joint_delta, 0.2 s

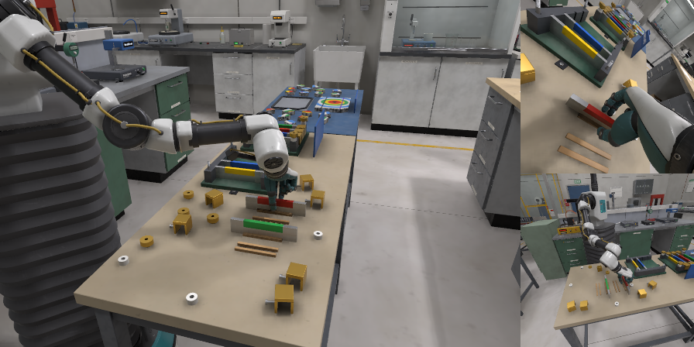R joints 35 30 53 58 -75 -67, 533 -419 881, 0 0 -100, 70 71 0, 30, tips 15 24 124, 24 69 125, 6 69 126, -10 40 66, -21 40 59. Torso joints 459. Base. Camera 90 -1168 1381, 42 80 -43, 88 -47 -1

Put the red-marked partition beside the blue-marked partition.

R499499498500503498501t500500500r500500500l499500500 B500500500
